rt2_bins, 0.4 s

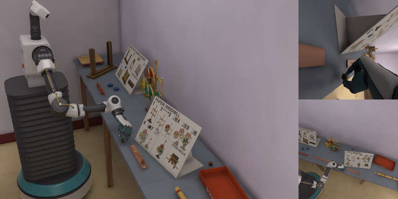R 352 -657 809, -41 -38 -83, 68 -74 0, 5, tips 15 33 124, 15 61 125, 6 45 63, -10 43 56, -22 42 51. Base. Camera -164 -2173 1917, 36 81 -47, 91 -41 1

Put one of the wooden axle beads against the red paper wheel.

0 155 152 176 148 86 107 255 128 128 128 128 128 128 128 128 128 128 128 128 128 128 128 128 128 128
